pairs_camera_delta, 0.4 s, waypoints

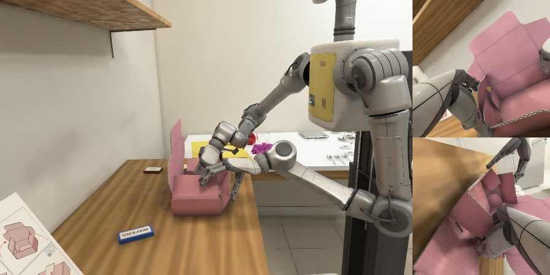R -34 174 1180, -54 80 28, -14 24 -96, 0, tips 17 41 133, 24 54 134, 5 55 134, -11 55 130. L 38 163 941, -55 81 19, 83 49 27, 101, tips 9 8 134, 25 -110 136, 6 -110 136, -11 -111 131. Base. Camera 489, -5 -97 -25

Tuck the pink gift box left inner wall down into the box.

R: position x=+1 y=+6 z=+2 rotation rx=+0.0 ry=+0.2 rz=-0.4 grip=+1 thumb thumb_x=-3 thumb_y=+33 thumb_z=-16 index index_x=-4 index_y=-19 index_z=-10 middle middle_x=+1 middle_y=-8 middle_z=-4 ring ring_x=-1 ring_y=-3 ring_z=-2 | L: position x=-25 y=+2 z=+13 rotation rx=+2.4 ry=+10.4 rz=-0.4 grip=-1 thumb thumb_x=+0 thumb_y=+0 thumb_z=+0 index index_x=+1 index_y=+0 index_z=+0 ring ring_x=+0 ring_y=-1 ring_z=+0 | base forward=+0 left=+0 turn_left=+0.0
